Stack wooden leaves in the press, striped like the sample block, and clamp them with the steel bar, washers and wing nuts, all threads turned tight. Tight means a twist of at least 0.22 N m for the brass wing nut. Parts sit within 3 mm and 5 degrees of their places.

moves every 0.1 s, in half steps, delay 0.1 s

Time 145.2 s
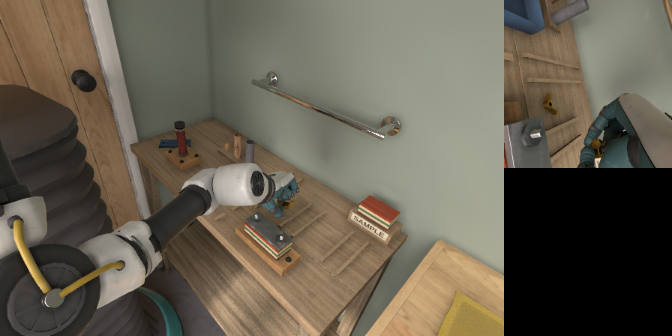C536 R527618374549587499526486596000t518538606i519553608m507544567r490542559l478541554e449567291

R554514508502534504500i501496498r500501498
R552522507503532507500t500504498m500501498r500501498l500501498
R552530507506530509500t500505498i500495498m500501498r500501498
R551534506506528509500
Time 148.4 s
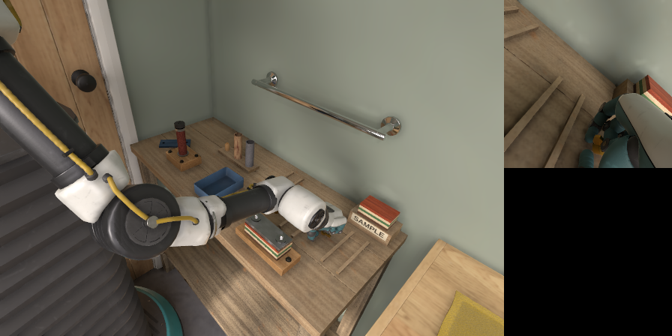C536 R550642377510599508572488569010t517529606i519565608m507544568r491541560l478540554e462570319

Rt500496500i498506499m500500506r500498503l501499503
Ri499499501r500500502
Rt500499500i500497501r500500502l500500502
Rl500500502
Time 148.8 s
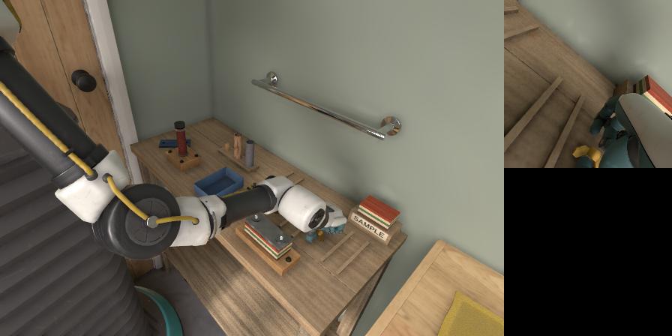C536 R550642377510599507572488569016t517525606i517570608m507544574r491540564l479539557e462570319

Ri500499500r499500502
Rl500500501
Rm500500501l500500501
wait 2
R496472500t497491502i499507500
R497450501498496499500t497489502
R499454502496484495500t499494500
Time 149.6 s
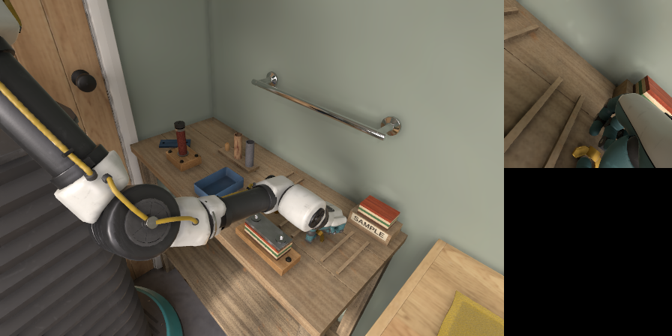C536 R550639377510599507571488569023t516520608i517573608m507544574r490540566l479539560e462570316

R498476503495474492500
R498490503492468490500t501502499
R498494503492464490500t501501499
R498494503493464489500
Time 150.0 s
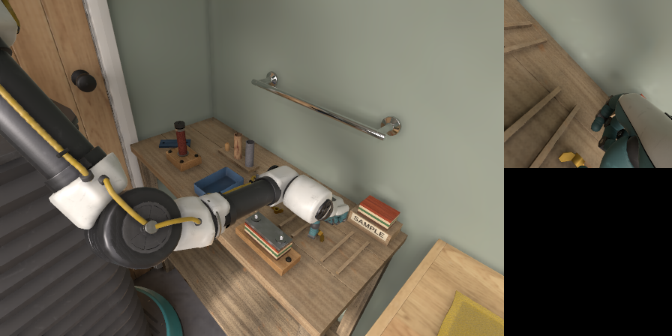C536 R550634377514599505556488582027t516518607i516576608m507544574r490540566l479539560e465567314

R498494503493464489500
R498496503493464489500
R497494501493464489500
R496494500493464489500
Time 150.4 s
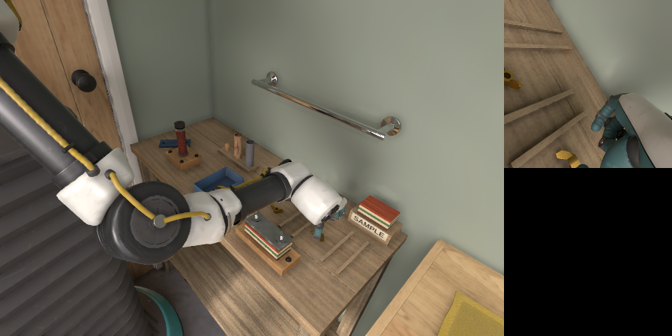C536 R550634377521598505531489594027t516518606i516576608m507544574r490540566l479539560e468565314

R497494501494464487500
R498494499496464488500
R497494498496464488500
R495494497496462488500
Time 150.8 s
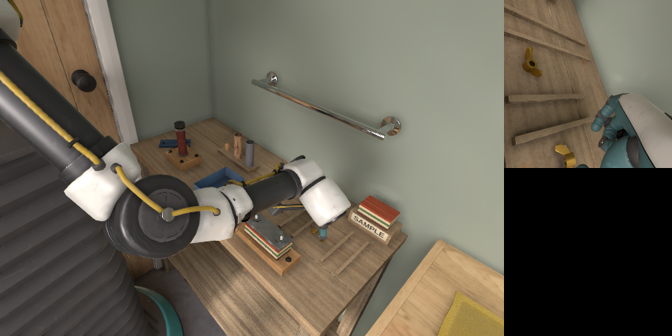C536 R550634377528596507505491599027t516518606i516576608m507544574r490540566l479539560e471563314

R493496496497464486500
R494496494499464487500
R495498492499464487500
R495496492499464487500
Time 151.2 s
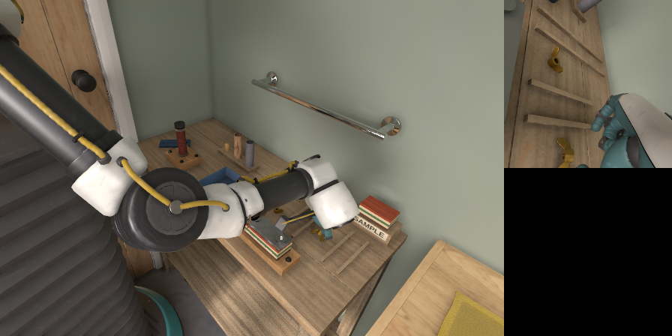C536 R550633376534593514477494597027t516518606i516576608m507544574r490540566l479539560e474560315

R493498493500464486500
R494498491501464487500
R494498491501464487500
R494498491500470488500
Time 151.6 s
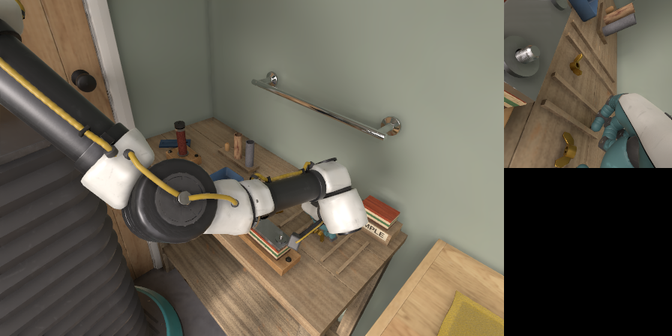C536 R549634375539589524452497588027t516518606i516576608m507544574r490540566l479539560e477558317

R493498493501476491500
R494496494501486494500
R497496498
hold
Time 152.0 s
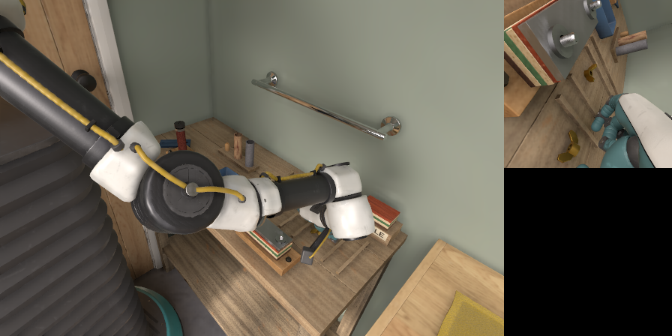C536 R549634374540586531440500580027t516518606i516576608m507544574r490540566l479539560e478557318

hold
R496508500
R496520500497500501500
R496524500
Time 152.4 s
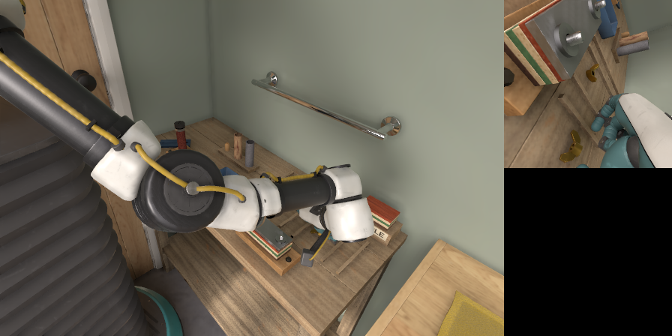C536 R548636374540587530440500580027t516518606i516576608m507544574r490540566l479539560e478558320

R494520501
R494516501
R497510501
R496504500
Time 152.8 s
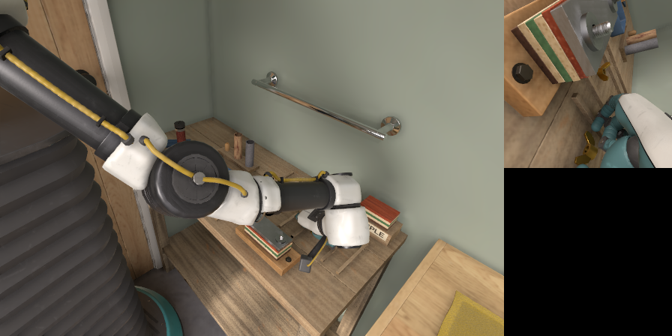C536 R548641374540587530440500580027t516518606i516575607m507544574r490540566l479539560e479557326

hold
hold
Rt500505500i500496501
hold
Ri501495500
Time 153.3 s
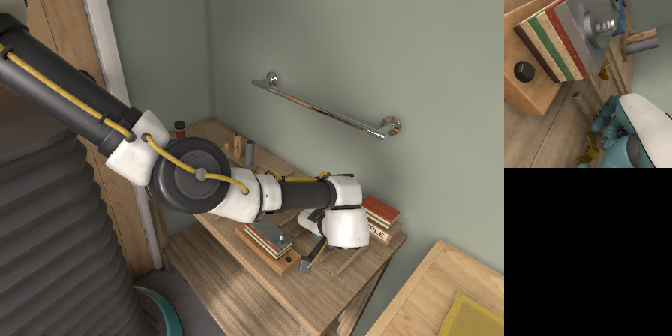C536 R548641374539587530440500580022t516521607i516573608m507544574r490540566l479539560e479557326

Rt500499500i500499500
Rt500500499i500497499m500500499
Rt501503499i501495499m500500497r500501498l501500498
Rt500505499i501494498r500500497
Rm500500497l501500497
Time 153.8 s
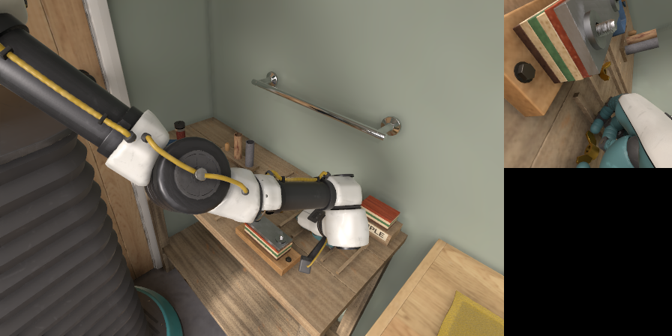C536 R548641374539587530440500580022t516520607i517572607m507544572r490540564l479539558e479557326

Rt500507498i501493498m500500497r500500497
Rm500500497r500500497l501500497
Rm500500497r500500497
R496498500
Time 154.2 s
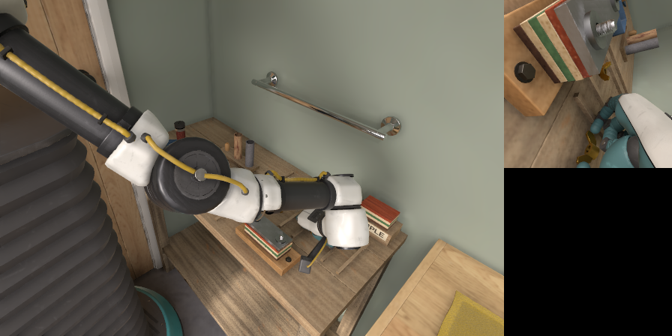C536 R548641374539587530440500580022t516521607i517572607m507544568r490540561l479539555e479557326

R497492498m500500497r500501497l500500498
R497482498
R497466501t501505498m500500497l500501498
R497460501t501503499i501495499m500501498r500501499
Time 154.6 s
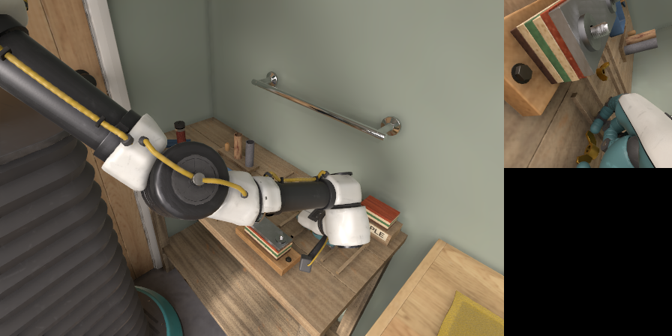C536 R548638374539587530440500580022t516521607i517572608m507544565r490540558l479539553e478558322

R496470500t500502499i500496499m500501499r500502500l500501500
Rm500500501
Rm500500502r500501501l500501501
Ri501496499
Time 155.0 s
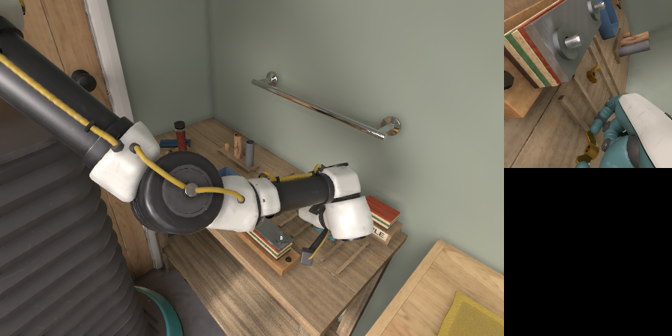C536 R548635374540587530440500580023t517521607i517572608m507544565r490542558l478540553e478558318

R499496502500502500500
R498494503500510504500
R499492506499520509500
R500490507498528511500
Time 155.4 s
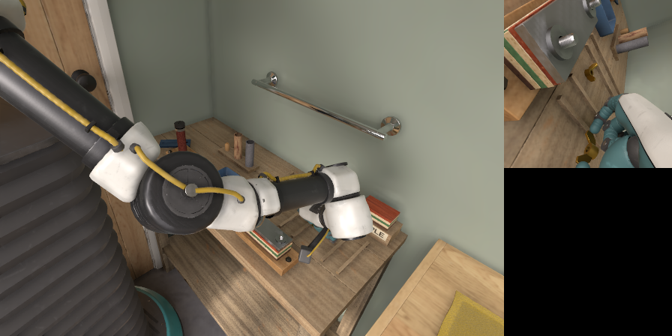C536 R548634374539588526446499584023t517521607i517572608m507545566r490542559l478541553e477558318

R501490510497532512500
R502492508497534512500
R502494508500534512500
R501496506500534512500
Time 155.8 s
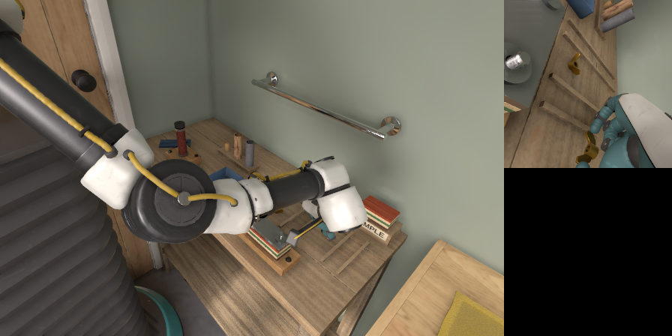C536 R549634376536592516468496595023t517521607i517572608m507545566r490542559l478541553e475560315

R503494507500534512500
R501496506500534512500
R501496506501534513500
R502496504501534513500
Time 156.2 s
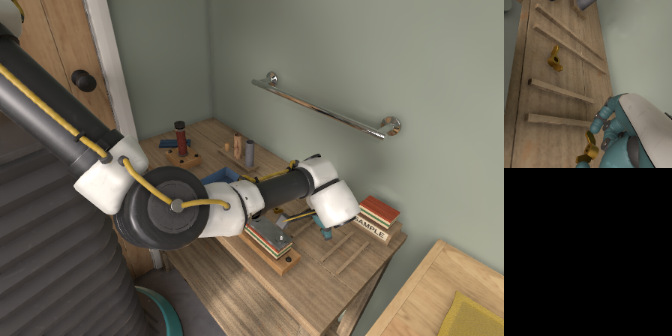C536 R550634376530595508493494600023t517521607i517572608m507545566r490542559l478541553e473562315

R501496503503534511500
R499500502503536511500
R499500502503536511500
R500500500503534511500
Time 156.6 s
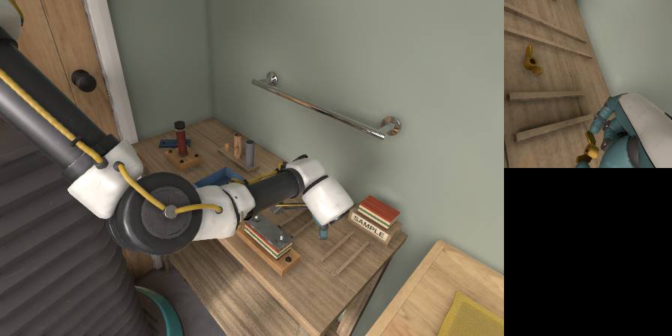C536 R550634376522597503519493598023t517521607i517572608m507545566r490542559l478541553e470564315

R500498500503534511500
R500498500504534509500
R500500500505534510500
R499500497505534510500
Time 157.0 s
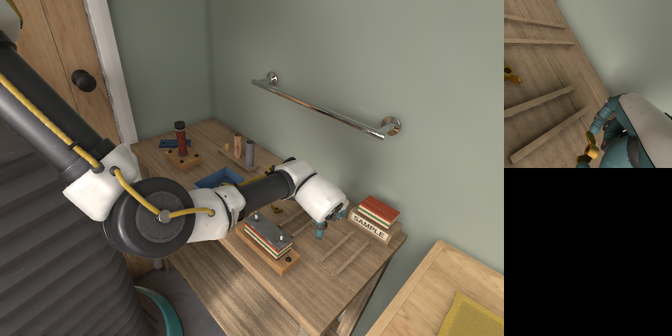C536 R551635376515599501543493590023t517521607i517572608m507545566r490542559l478541553e468566316

R499500497504534509500
R498498496504534509500
R498498496505536510500
R500498496506536509500
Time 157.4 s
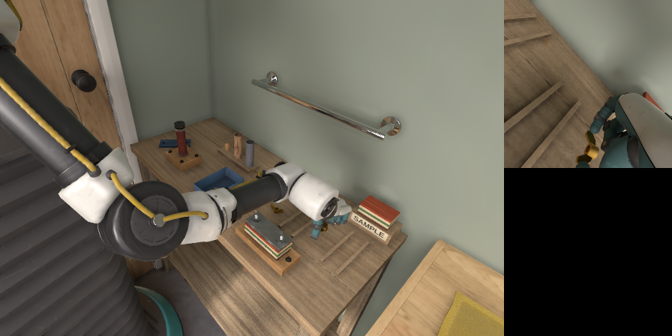C536 R551635375508600501565494576023t517521607i517572608m507545566r490542559l478541553e465568316

R499498497506534509500
R498498496505530508500
R498500496503528507500
R497506498502520504500
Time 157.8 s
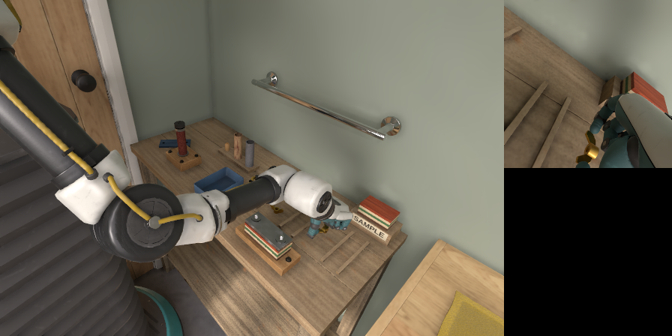C536 R551636374502600504581496558023t517521607i517572608m507545566r490542559l478541553e463569317

R497512501502512504500
R497518501
R499516502500502500500
R498510499
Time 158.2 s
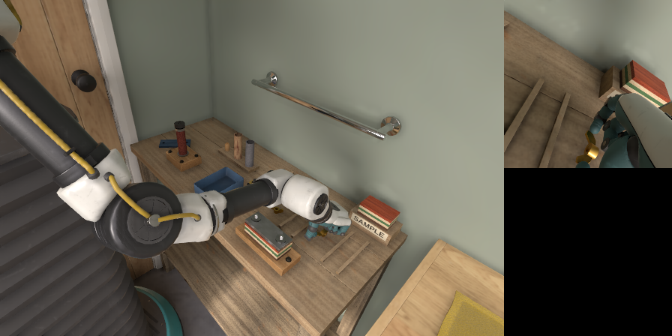C536 R550640375501600505584497554023t517521607i517572608m507545566r490542559l478541553e463570320

hold
hold
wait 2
R497498501
Ri500497499m500500501r500500501
